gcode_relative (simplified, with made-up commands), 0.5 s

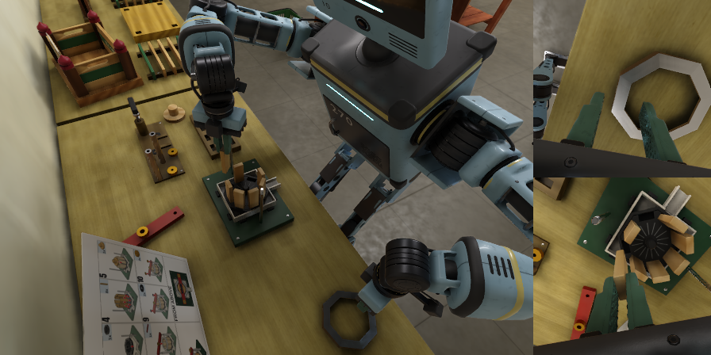R 483 -93 1029, 0 0 -100, -64 77 0, 11. L 370 367 876, 0 0 -100, 99 11 0, 40. Base. Camera 687 383 1566, -36 -50 -79, -83 55 3

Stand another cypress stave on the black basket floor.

T1 G91 G1 X-1.4 Y6.7 Z-46.3 A0.1 B0.1 C-0.7 S0.0
